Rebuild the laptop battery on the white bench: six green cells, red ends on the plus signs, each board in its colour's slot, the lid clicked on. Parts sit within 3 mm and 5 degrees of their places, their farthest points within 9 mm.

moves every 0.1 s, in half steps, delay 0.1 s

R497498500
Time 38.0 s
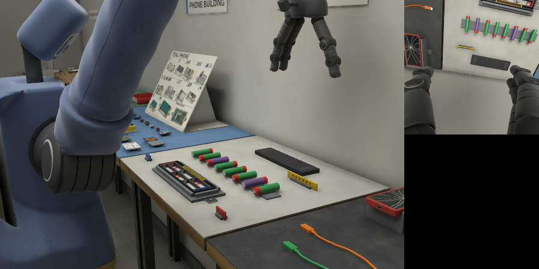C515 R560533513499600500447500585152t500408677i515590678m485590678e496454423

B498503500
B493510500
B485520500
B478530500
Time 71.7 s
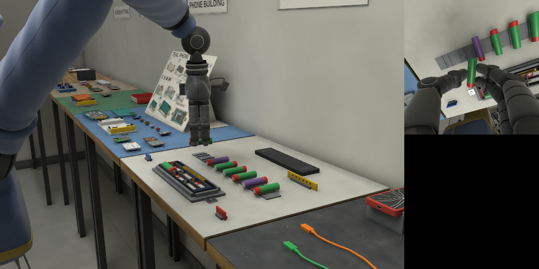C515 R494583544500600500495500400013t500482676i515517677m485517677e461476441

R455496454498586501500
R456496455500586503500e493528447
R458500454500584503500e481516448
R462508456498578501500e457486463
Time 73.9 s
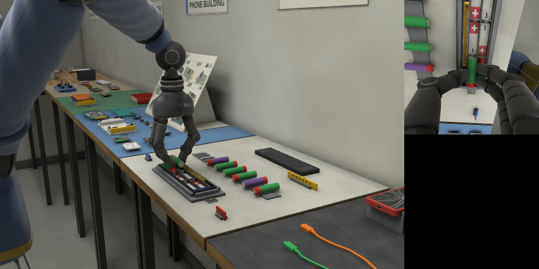C515 R479591527500600499410499455013t500482676i515517677m485517677e452480424

Rt500498500i500502500m500502500
Rt500498500i500503500m500503500
hold
Rt500499500
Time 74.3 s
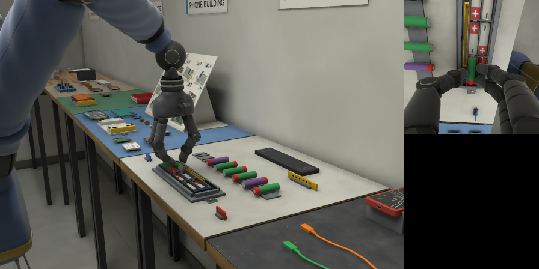C515 R479591527500600499410499455017t500480677i515519678m485519678e452480424

hold
R498496501
R500488503i500502500m500502500
R504482505t500499500i500501500m500501500
R515484509
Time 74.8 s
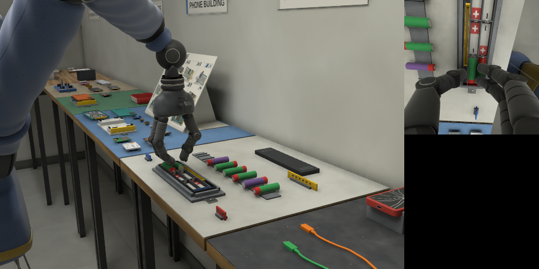C515 R480590528500600499411499455019t500479677i515521678m485521678e452479424

R524492511t500499500
R518504509t500499500m500501500
R507512505
R497514500
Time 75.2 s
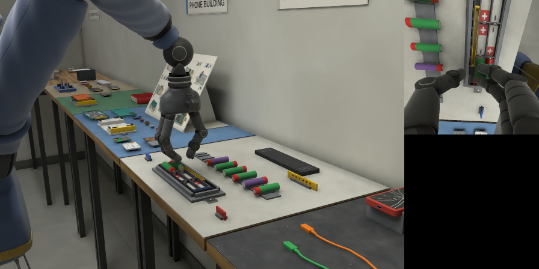C515 R484590529499600499410499455021t500478677i515521678m485521678e453478427

R496510501i500501501
R496508501
Ri500503502m500501501
hold
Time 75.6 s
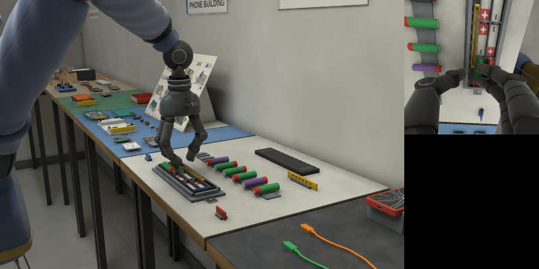C515 R484591529499600499410499455020t500477677i515519677m485520677e454479427

Ri500504502m500502502
R498502501i500505502
R498488501502502499500
R500474500502506499500i500505502m500502502
R507462502502516499500i500501501
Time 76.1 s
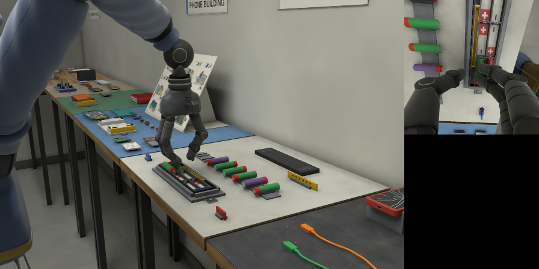C515 R484590529499600499410499456023t500477677i515523679m485522678e453479427

R515462503500530500500i500499500m500499500
R528476503500550500500i500498499m500499499e508504504
R541490503500566500500e518512506
R547498504500574500500e522514508
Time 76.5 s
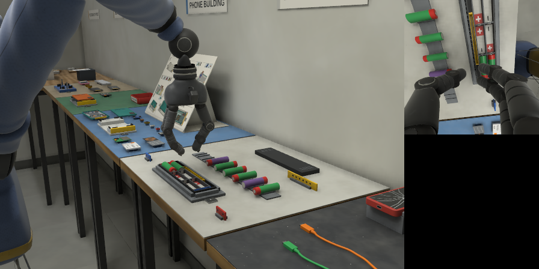C515 R489584530499600500402499483022t500477677i515522679m485522678e452477427

R547498504499576498500e520510512
R544496503499576498500e522510511
R545496505499578498500e522512511
R547498504500578500500e520510512
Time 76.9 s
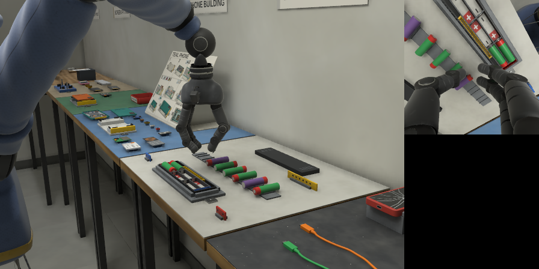C515 R499584530499600500407499538022t500477677i515522678m485522678e456479430

R547500504500576500500e502488522
R541502503500572497500e500486523
R535508502500562497500
R527518501502546499500
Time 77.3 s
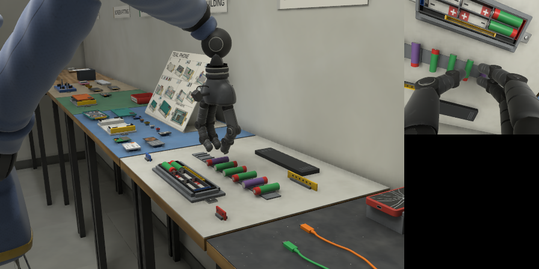C515 R509585531500600500440500580022t500477677i515522678m485522678e457477435

R516522500500528500500
R506514501
hold
R496496501500500497500
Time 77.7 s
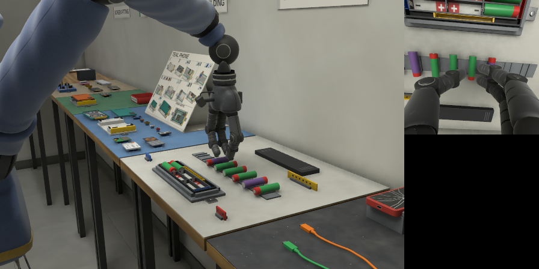C515 R513589531499600500455500589022t500477677i515522678m485522678e461480436

R496496501
R498498501500500500500
R498498501
hold
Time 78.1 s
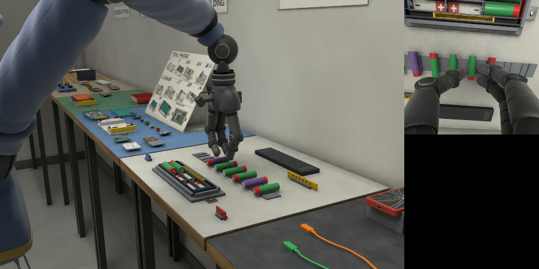C515 R512589531500600500455500589022t500477677i515522678m485522678e461480436

R496504501
R497514503
R498526501
R498530501
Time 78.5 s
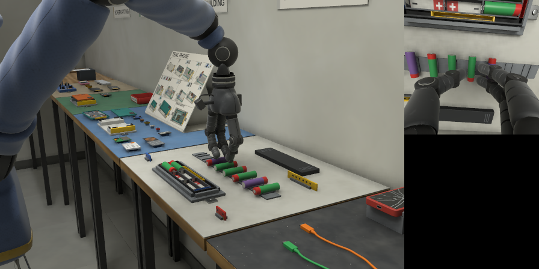C515 R512591531500600500455500589022t500477677i515522678m485522678e461480436

R498528501
R497520500
hold
R497500500
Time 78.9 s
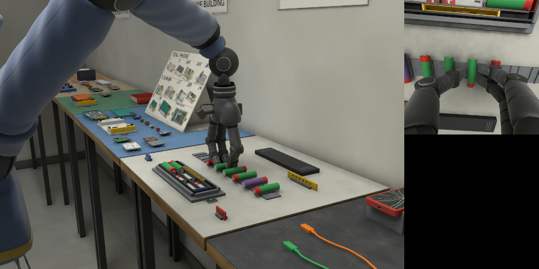C515 R512597531500600500455500589022t500477676i515522678m485522678e464483436

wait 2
Rt500505500i500495500m500495500
hold
Ri500495500m500495500
Rt500505500i500499500m500499500
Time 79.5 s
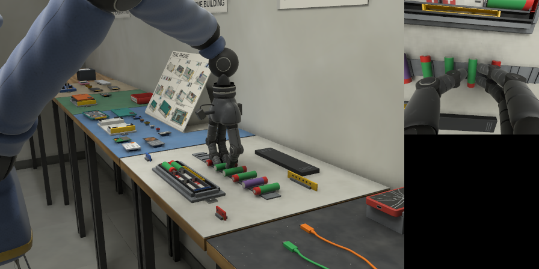C515 R512597531500600500455500589016t500480677i515519678m485519678e464483436

Rt500502499i500498499m500498499
Rt500505498i500496498m500496498
R497500503t500507496i500493497m500493497
Rt500507497i500494498
R497490503m500494498
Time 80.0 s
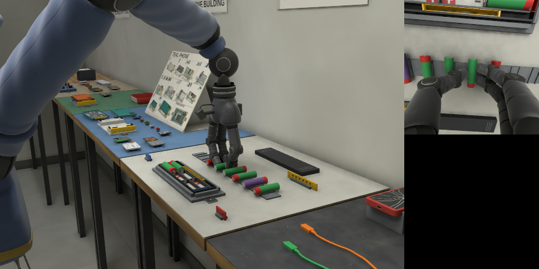C515 R512597531500600500455500589014t500482676i515518678m485518678e464483436

R497476500
R497456500
R494440499500498500500
R488442494500488500500
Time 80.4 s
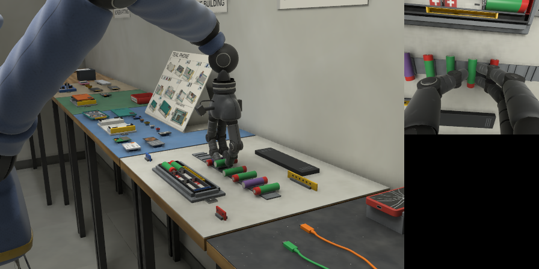C515 R512591531500600500455500589013t500482676i515518678m485517678e461480436

R480454488500472500500
R470474478500456500500e479498474
R458486470500440500500e477502462
R451494465499428498500e473504457
